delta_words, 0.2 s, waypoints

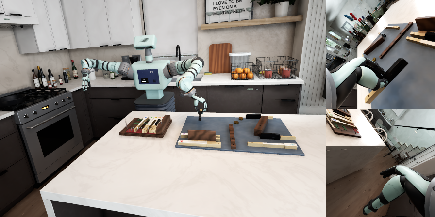R -613 328 1573, 0 100 0, -3 0 -100, 81, tips 13 -10 103, 20 89 104, 5 90 105. L 191 444 1178, 0 100 0, -96 0 27, 6, tips 13 -30 104, 20 -49 105, 5 -49 105. Base. Camera 1450, -3 33 95, 100 8 0

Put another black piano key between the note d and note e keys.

R right 0t500500499i500500500m500500500 L up 25 cw 1 close 6t501490497i499504499m500505498 B500500500
